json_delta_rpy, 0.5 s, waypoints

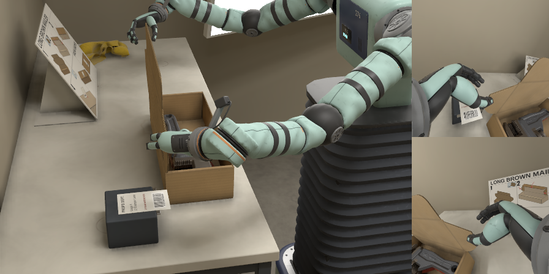R 638 -282 240, 0 88 -47, 100 0 0, 39, tips 13 13 105, 18 65 105, 4 65 105. L 637 350 240, 0 -88 -47, -100 0 0, 36, tips 13 -15 105, 18 -64 105, 4 -64 105. Base. Camera 737 1371 818, -15 -86 -49, -98 17 0

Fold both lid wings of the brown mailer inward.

{"right": {"position": {"x": 0.2, "y": 23.2, "z": -12.0}, "grip": 0.36, "thumb": {"thumb_x": 0.0, "thumb_y": 5.0, "thumb_z": 0.0}, "index": {"index_x": 0.0, "index_y": -5.0, "index_z": 0.0}, "middle": {"middle_x": 0.0, "middle_y": -5.0, "middle_z": 0.0}}, "left": {"position": {"x": -0.1, "y": -23.9, "z": -12.3}, "grip": 0.28, "thumb": {"thumb_x": 0.1, "thumb_y": -8.5, "thumb_z": -1.0}, "index": {"index_x": 0.0, "index_y": 7.3, "index_z": -0.5}, "middle": {"middle_x": 0.0, "middle_y": 6.3, "middle_z": -0.5}}}
